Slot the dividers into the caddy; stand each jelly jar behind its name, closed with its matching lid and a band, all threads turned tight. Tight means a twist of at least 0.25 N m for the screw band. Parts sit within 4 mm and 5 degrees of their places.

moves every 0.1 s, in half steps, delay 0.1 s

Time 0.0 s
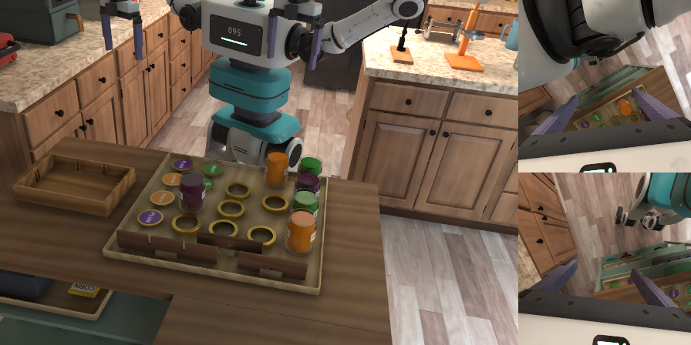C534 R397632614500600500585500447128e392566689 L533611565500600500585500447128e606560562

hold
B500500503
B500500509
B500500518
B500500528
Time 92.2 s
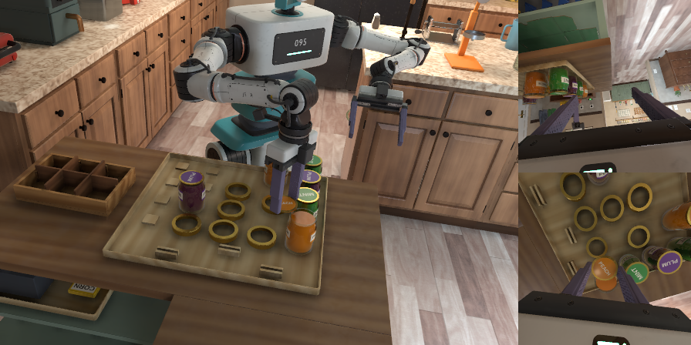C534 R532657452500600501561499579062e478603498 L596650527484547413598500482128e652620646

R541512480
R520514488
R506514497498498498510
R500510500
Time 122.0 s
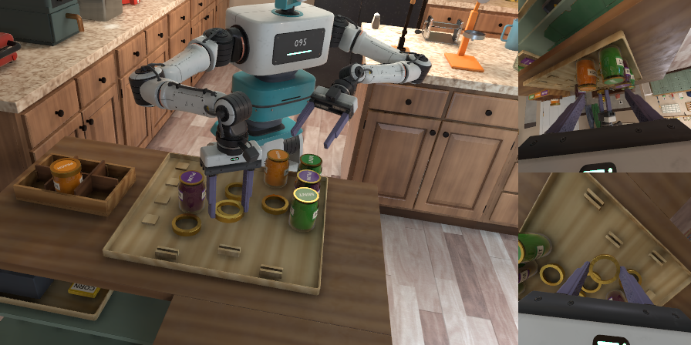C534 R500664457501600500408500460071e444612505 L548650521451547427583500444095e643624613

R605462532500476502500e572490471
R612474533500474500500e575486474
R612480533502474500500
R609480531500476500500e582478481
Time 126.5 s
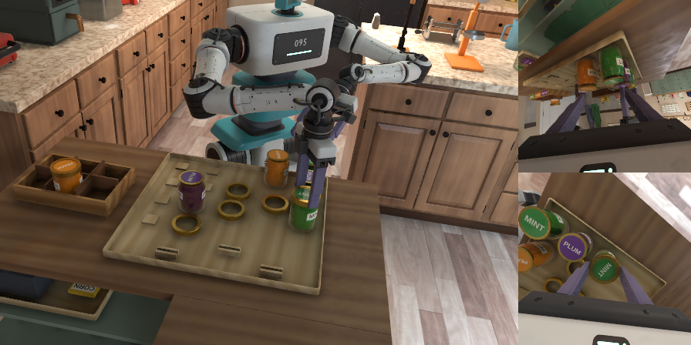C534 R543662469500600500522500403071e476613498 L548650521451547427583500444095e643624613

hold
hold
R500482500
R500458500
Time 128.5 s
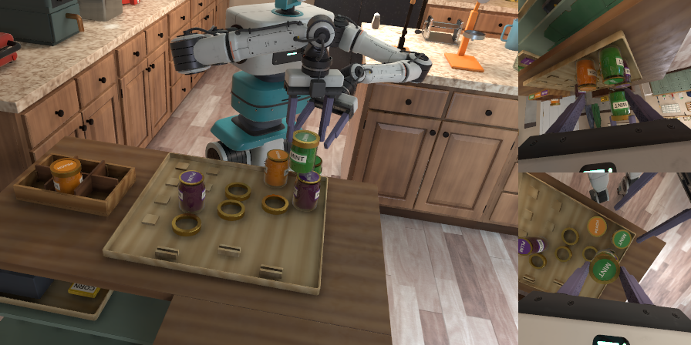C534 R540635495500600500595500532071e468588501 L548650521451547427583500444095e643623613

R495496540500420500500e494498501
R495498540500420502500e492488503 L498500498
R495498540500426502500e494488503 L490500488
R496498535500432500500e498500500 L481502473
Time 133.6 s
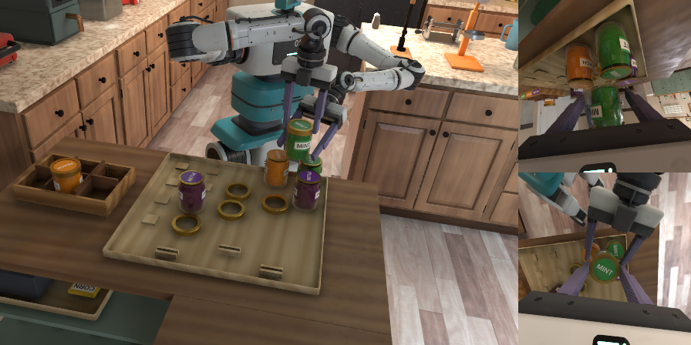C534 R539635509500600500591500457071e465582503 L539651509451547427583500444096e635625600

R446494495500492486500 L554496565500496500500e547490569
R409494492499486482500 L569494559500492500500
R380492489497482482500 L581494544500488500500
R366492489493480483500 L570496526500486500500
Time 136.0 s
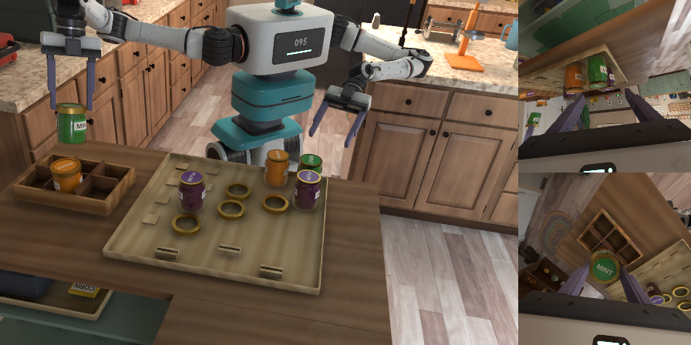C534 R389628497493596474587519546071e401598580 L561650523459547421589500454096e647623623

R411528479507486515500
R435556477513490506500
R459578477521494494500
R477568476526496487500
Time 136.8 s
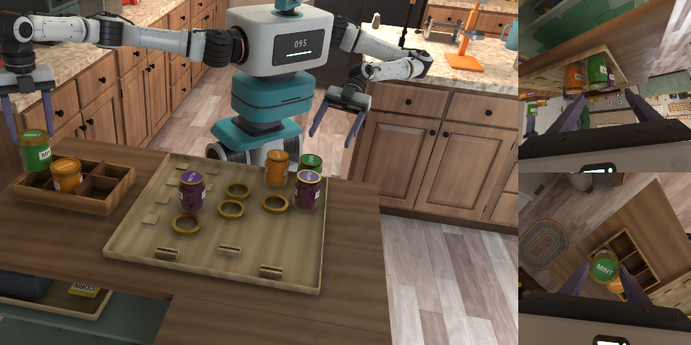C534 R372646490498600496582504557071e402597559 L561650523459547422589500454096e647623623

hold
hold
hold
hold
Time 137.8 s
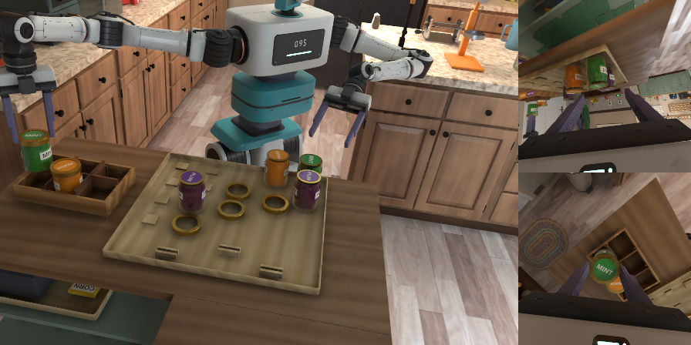C534 R372646490498600496583504556071e402597559 L561650523459547422589500454096e647623623

R500498488504500499500
R500504478508500497500
R501518482506500497500
R501530494
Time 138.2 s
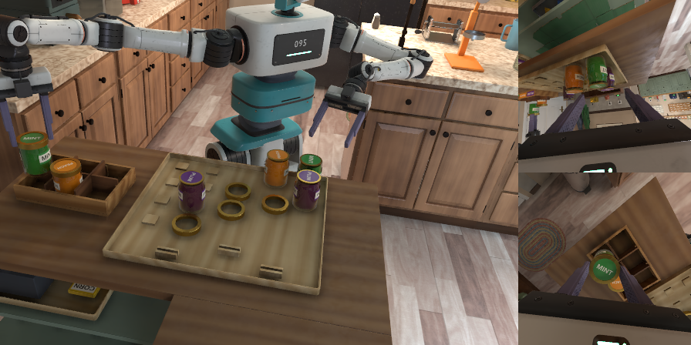C534 R372648486500600500582500557071e404597553 L561650523459547422589500454096e647623623

R500532502
R500532502
R500534500
R500532500
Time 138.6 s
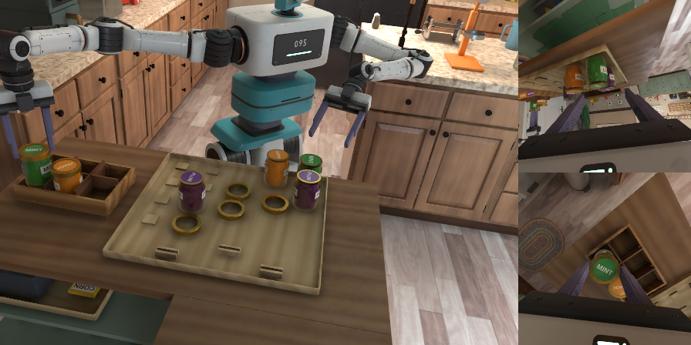C534 R372657486500600500582500557071e403600554 L561650523459547422589500454096e647623623

R500524502
R500516502
R500508500
R502504500
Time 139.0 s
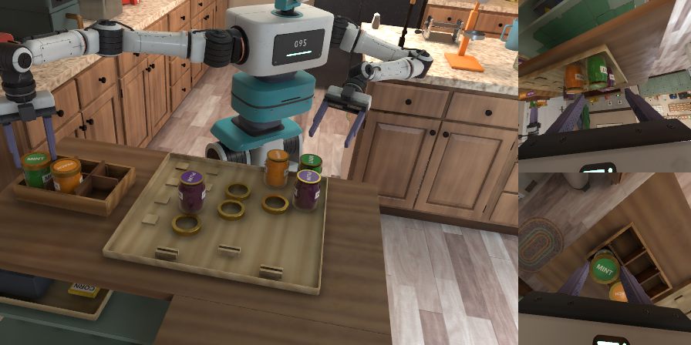C534 R372661487500600500583500556071e403601555 L561650523459547422589500454096e647623623

hold
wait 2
R500498500500500500510
R500498500500500500509
hold
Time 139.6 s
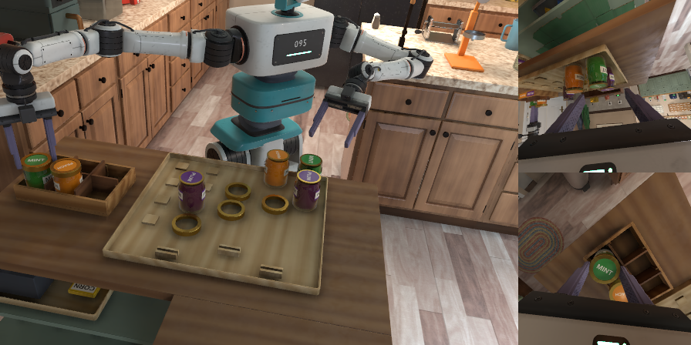C534 R372662486500600500583500557072e403601555 L561650523459547422589500454096e647623623

hold
hold
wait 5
R498500500
hold
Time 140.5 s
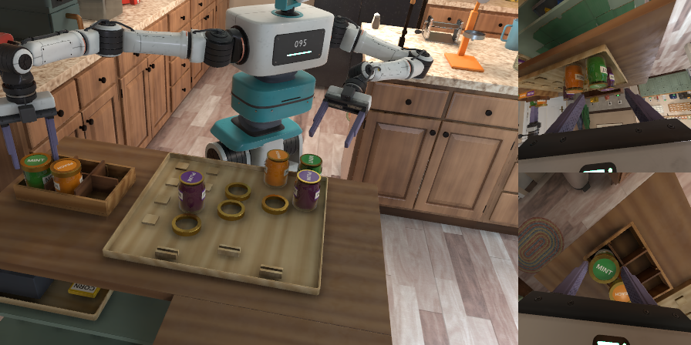C534 R372662486500600500582500557080e403601555 L561650523459547422589500454096e647623623

hold
hold
R502480500
R508462501500494500505
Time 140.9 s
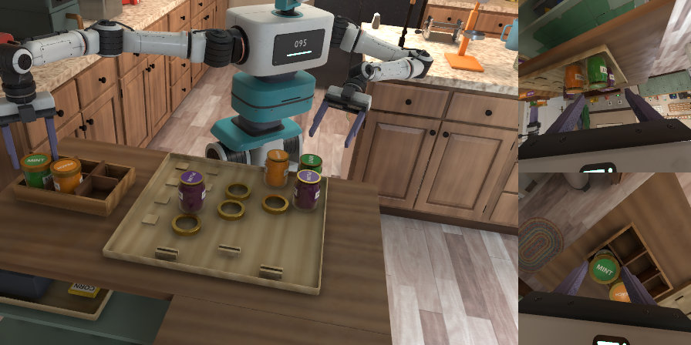C534 R372660486500600500582500557080e403600555 L561650523459547422589500454096e647623623

R537464502500476500500
R569478500500456500500
R600490500500436500500
R618498501502424500500
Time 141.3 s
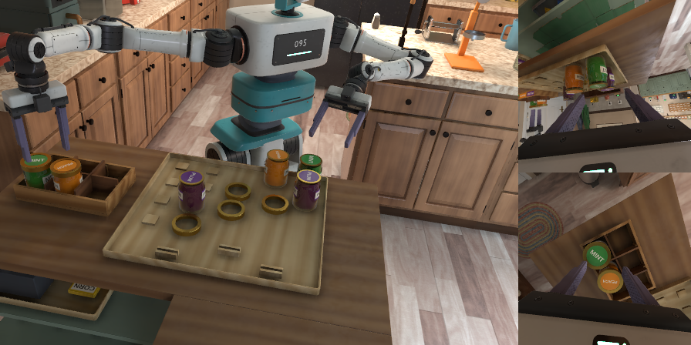C534 R387654486499600499560501580085e402599559 L561650523459547422589500454096e647623623

R624502502502420500500
R628504499502418498500
R628504499502418498500
R628504501502418498500
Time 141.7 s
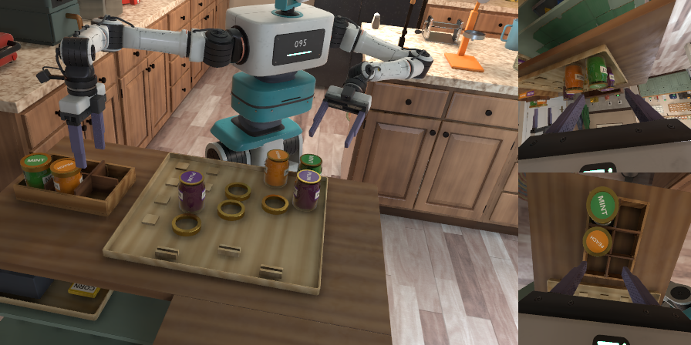C534 R414655486499600500502500600085e402599559 L561650523459547422589500454096e647623623

R628504501501418496500
R628502499499418496500e512514453
R628502499500418498500e516514444
R628504499502418498500e525510433
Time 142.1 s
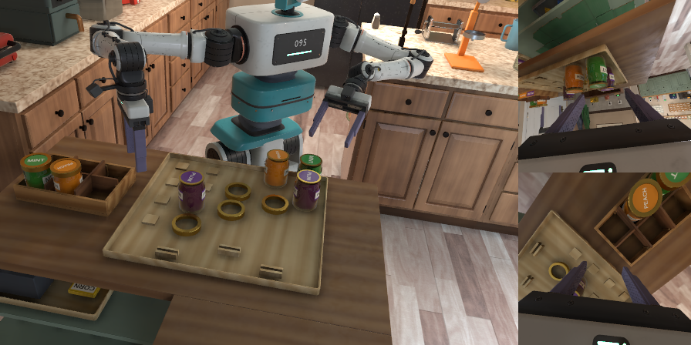C534 R443655486499600499442500581085e405602550 L561650523459547421589500454096e647623623

R626504502502418498500e531514425
R626504502500418500500
R626502500500420498500
R626502500502420498500
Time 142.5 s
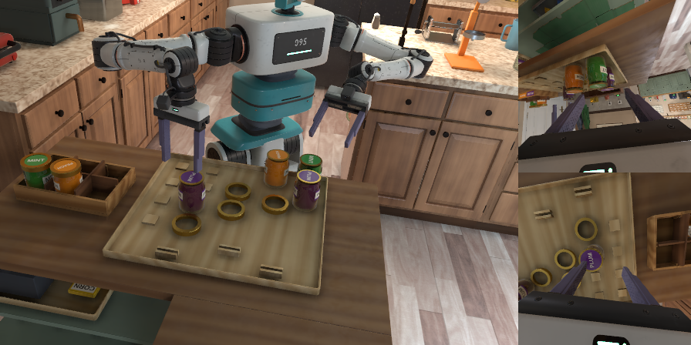C534 R471656486499600500405500530085e414605531 L561650523459547421589500454096e647623623

R626504500500420498500
R626504500500420498500
R626502502500418500500
R626504502500420500500
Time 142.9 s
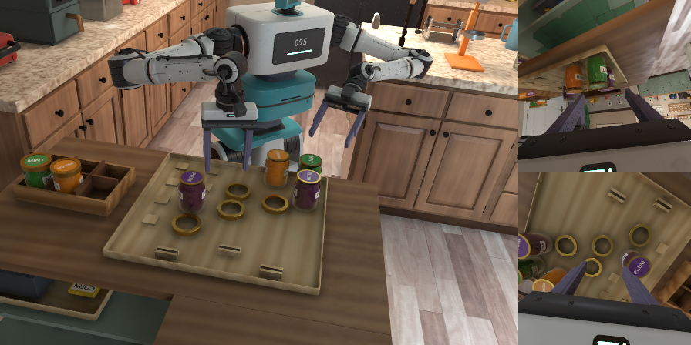C534 R499657486499600500406499467085e432608512 L561650523459547421589500454096e647623623

R624512500500422498500
R612524500500426498500e590510458
R582554502500446498500
R549578499500470498500
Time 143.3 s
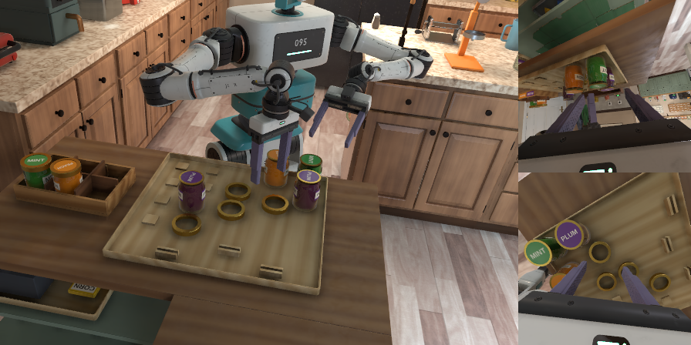C534 R524663486499600500435500424085e452612502 L562650523459547421589500454096e647623623

R518572499500488498500
R504550497
R498526498
R498508500
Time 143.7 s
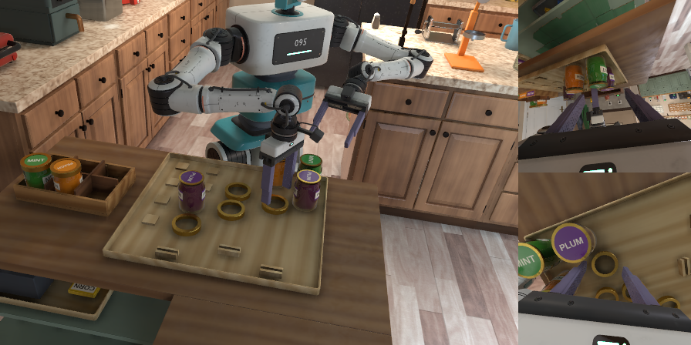C534 R526675486500600500440500420085e453616502 L561650523459547422589500454096e647623623

hold
hold
R502518500
R504538497
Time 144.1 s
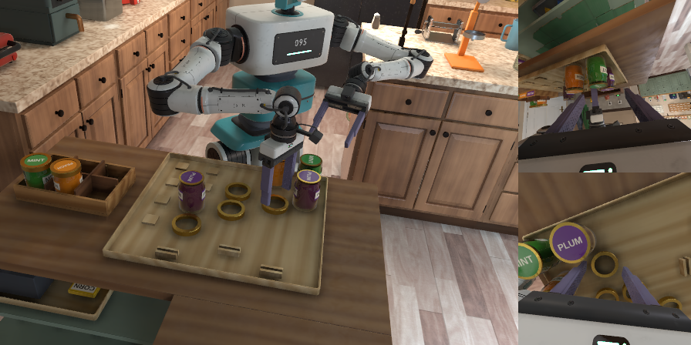C534 R526676486500600500439500420085e453617502 L561650523459547421589500454096e647623623

R502538498
R500524500500500500478
R500514500
R500506500
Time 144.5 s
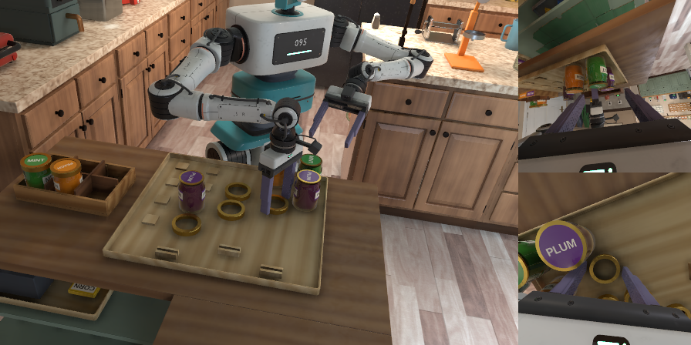C534 R526683486500600500440500420085e453619503 L561650523459547422589500454096e647623623

hold
hold
hold
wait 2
R500484500
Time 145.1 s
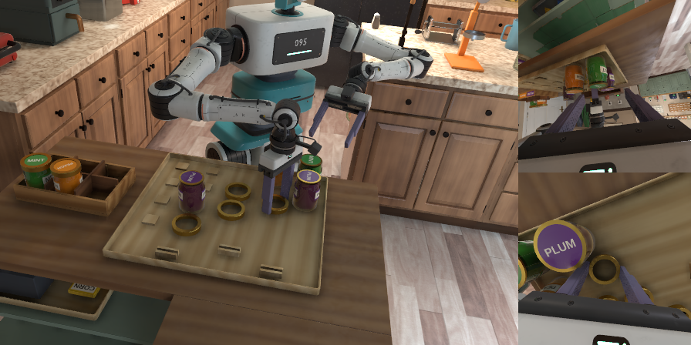C534 R526683486500600500440500420071e453619503 L561650523459547422589500454096e647623623

R500462500
R500432500
R502408500
R506398501500498500500e519458491
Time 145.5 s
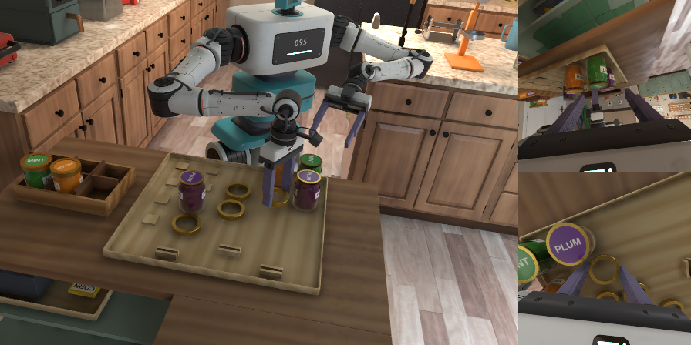C534 R526671486500600500439500420071e454615502 L561650523459547422589500454096e647623623

R517404505500496500500e530456488
R543430511500494502500e548460485
R568460516500490502500e569468486 Le500498500
R577488519500488500500e573482489
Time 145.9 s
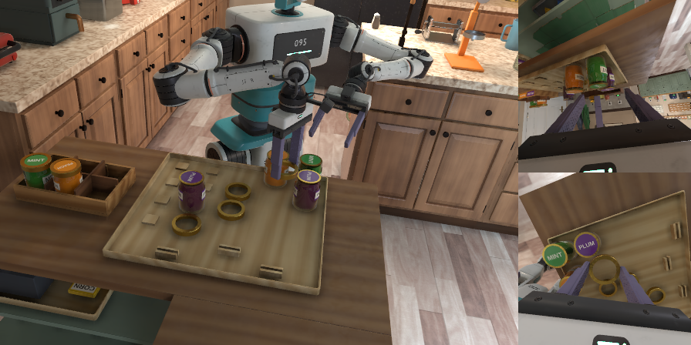C534 R533653488500600500443500418071e465606499 L561650523459547421589500454096e647623623

R572506518500488498500
R546516510500492498500
R519520505
R504514501
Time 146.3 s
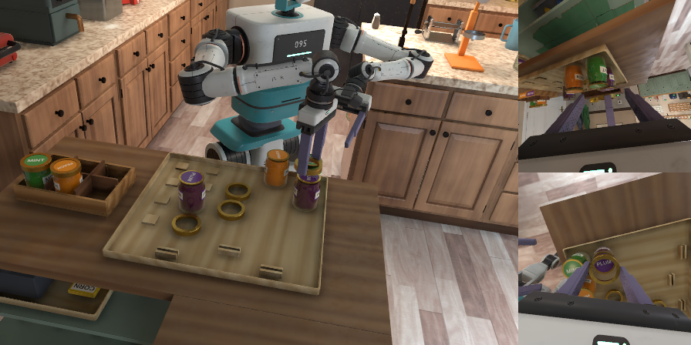C534 R546655491500600500449500414071e474606498 L562650523459547421589500454096e648623623

R500506500
R500502500
hold
R500502500
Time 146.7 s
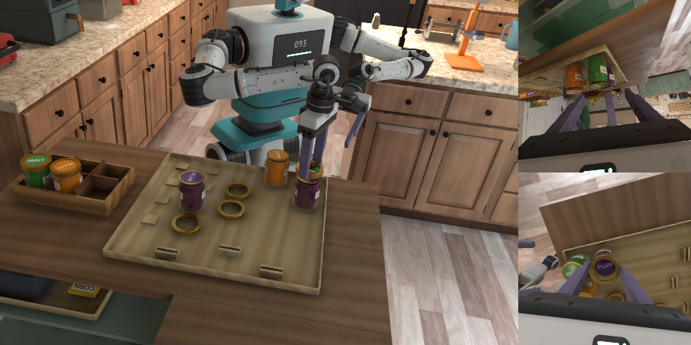C534 R546656491500600500449500414071e474607498 L561650523459547422589500454096e648623623

R502514498
R504526497
R502526498
R500518500500502500500
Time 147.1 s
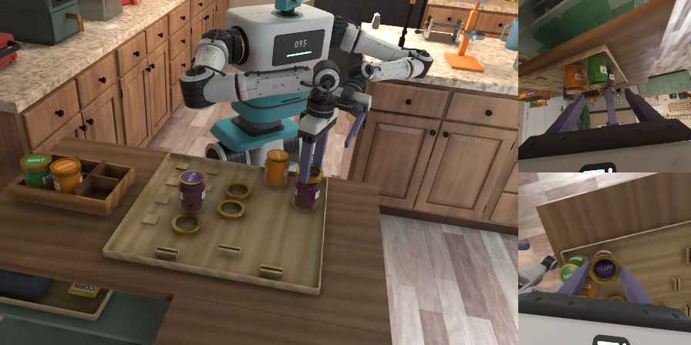C534 R547660490500600500449500414071e474609498 L561650523459547422589500454096e648623623

R500510500500518500500
R500502500500540500500
R500502500500568500500
R500502500500594500500
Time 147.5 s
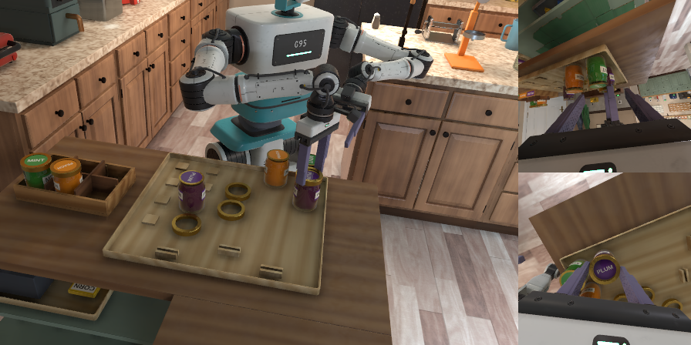C534 R547661490500600500425500434071e474609498 L561650523459547422589500454096e648623623

R500502500500606500500
R502502500500606500500e498496500
R502502500500608500500
R500502500500608500500
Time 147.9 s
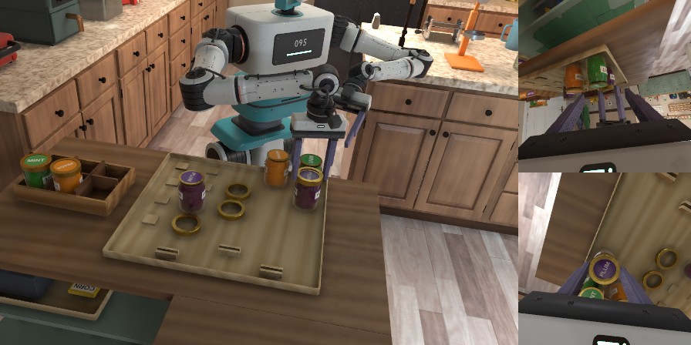C534 R547662490500600500401500510071e474609498 L561650523459547421589500454096e647623623

R500502500500608500500
R500502500500608500500
R500502500500608500500e500500500
R502502500500608500500
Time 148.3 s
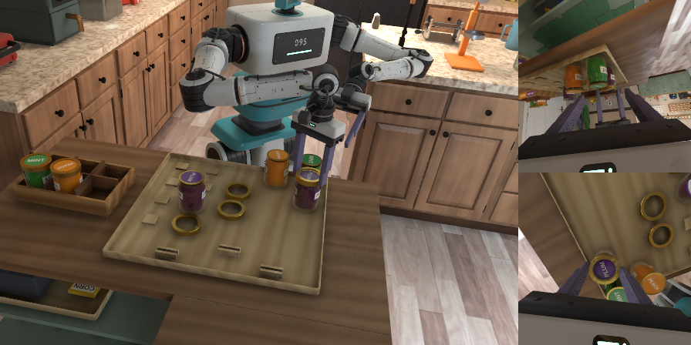C534 R547662490500600500441500580071e474610498 L561650523459547421589500454096e647623623

R502502500500608500500
R500502500500608500500e502500500
R500502498500608500500
R500502498500610500500
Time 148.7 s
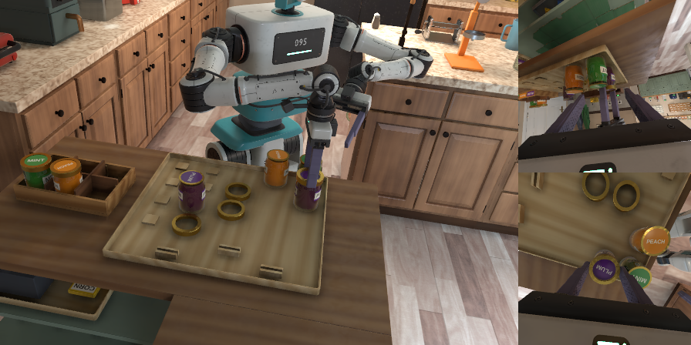C534 R547662490500600500520500598071e474610498 L561650523459547422589500454096e647623623

R500502498500610500500e502498500
R500502500500608500500
R500502498500608500500
R500502498500608500500
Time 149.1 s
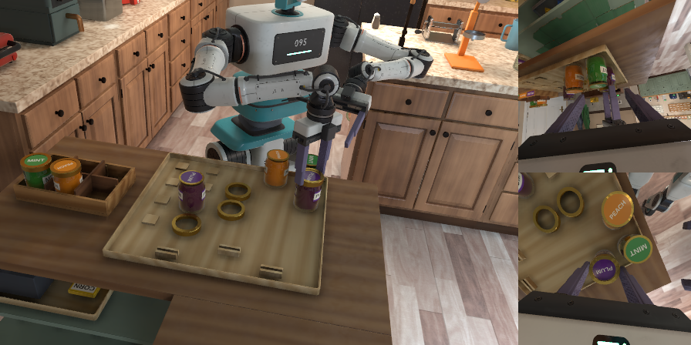C534 R547662490500600500586500551071e474611498 L561650523459547422589500454096e647623623

R498502500500608500500e500500500
R498502500500608500500
R500502500500608500500
R500502500500608500500
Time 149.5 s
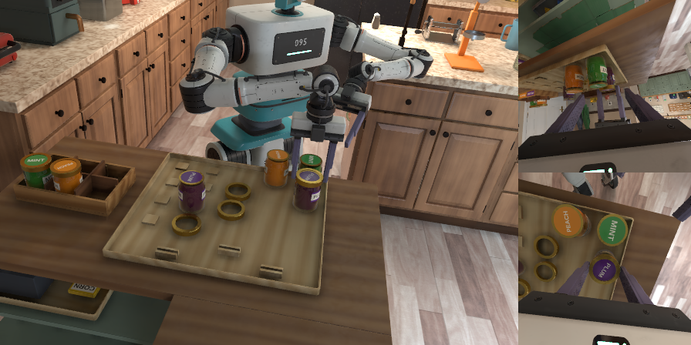C534 R547662490500600500595500470071e474611498 L561650523459547421589500454096e647623623

R500502502500604500500e500500500
R500502502500596500500
R500502502500572498500
R500502500502544498500
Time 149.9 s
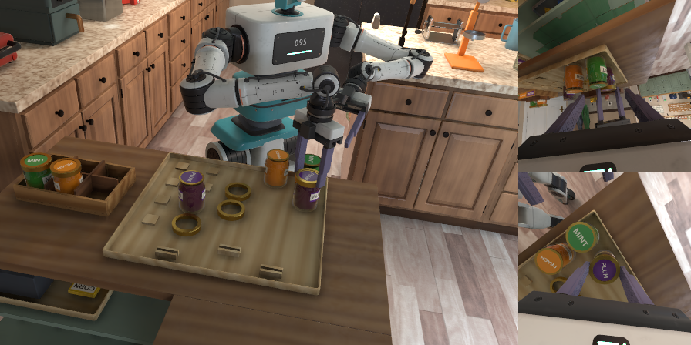C534 R547662490500600499553500415071e474612498 L561650523459547422589500454096e647623623

R500502500502520500500
R500502500500506500500
hold
hold
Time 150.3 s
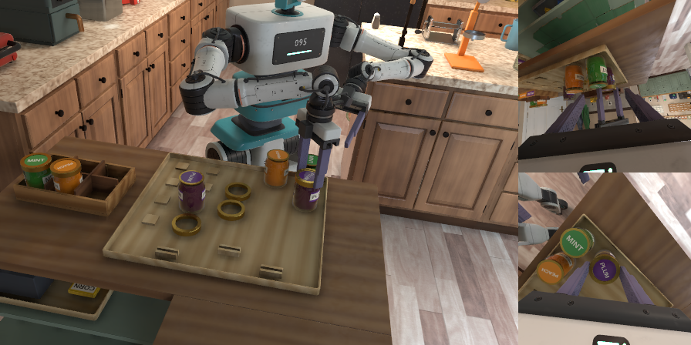C534 R547662490500600500545500411071e474612498 L561650523459547422589500454096e647623623

R500482502
R500458502e502464498
R502420500e500426500
R500396500500496500500e501400506
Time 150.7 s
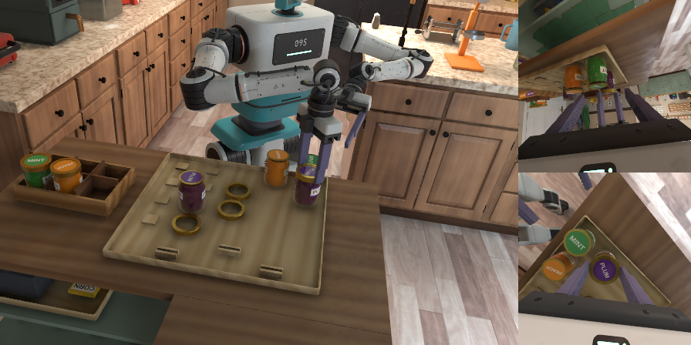C534 R547654490500600500545500411071e474604498 L561650523459547422589500454096e647623623

R499394504500482500500e498410511
R497414509498466498500e498430513
R495448515498444498500e492450512
R491478520500428500500e491480506
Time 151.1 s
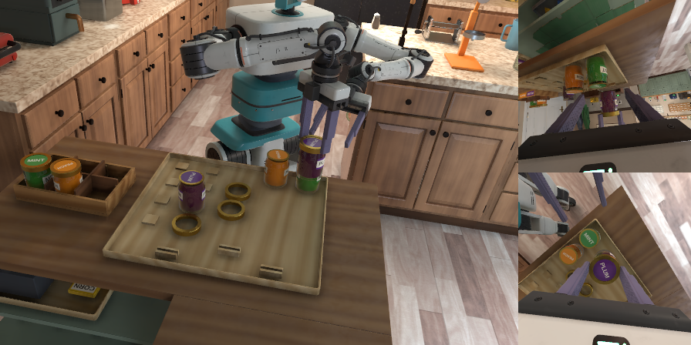C534 R546636492500600500567499426071e474588500 L561650523459547422589500454096e647623623

R489492520500422502500e492502499
R492496522500420500500e491510497
R492498522500420500500e494506499
R490498522500420502500e488496502
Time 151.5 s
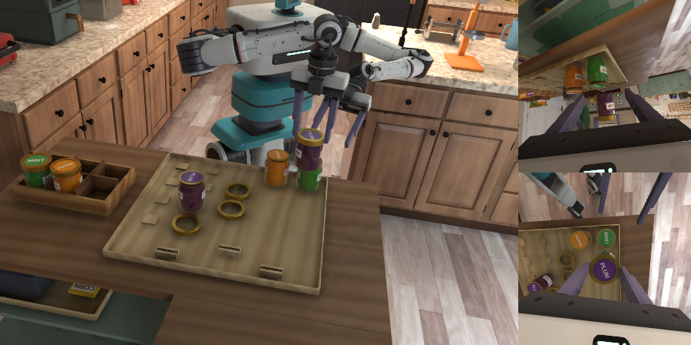C534 R544635497500600500598500479071e472589500 L561650523459547422589500454096e647623623

R490498522500420502500e489486504
R492498522500420500500e490496502
R492496522500418500500e492504499
R490496522500418500500e494506499 L496500501
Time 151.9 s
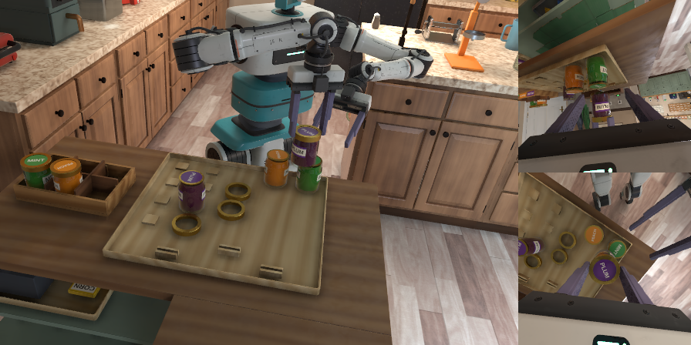C534 R542635502500600500591500541071e469588500 L561650523459547422589500454096e647623623

R490498522500420502500e494506499 L479500498500504500500
R490498522500420502500e492498501 L458500493500510500500
R492498522500424500500e489488504 L438502481500514500500
R493496519500432500500e492490503 L425504469500514498500
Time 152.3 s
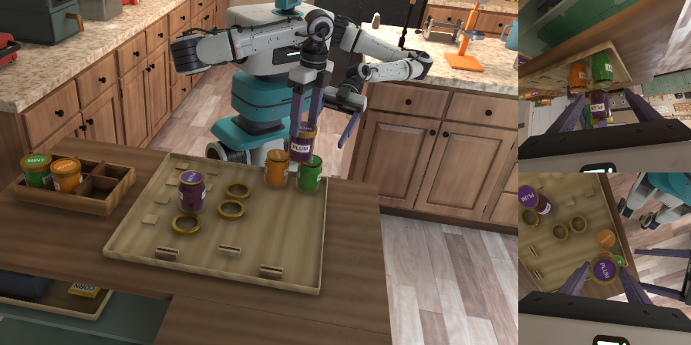C534 R540635507500600500551500586071e468588501 L553650521454547424586500448096e645623616

R494496513500450500500 L434504461500510498500
R495498507500468500500 L452504458
R499498504500484500500 L464504456
L470504457
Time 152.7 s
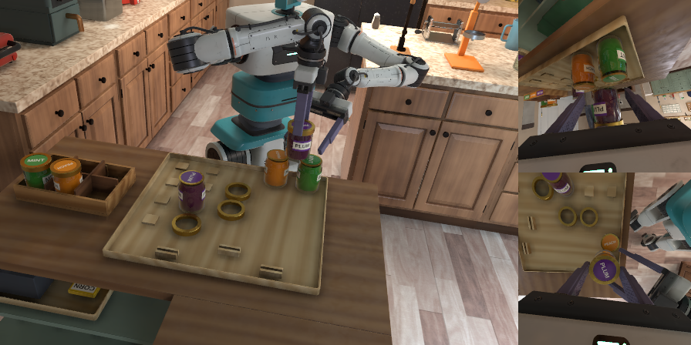C534 R539635509500600500526500597071e467588501 L541651511451547427583500444096e636625602

L475504464
L481502471
L489500484
hold
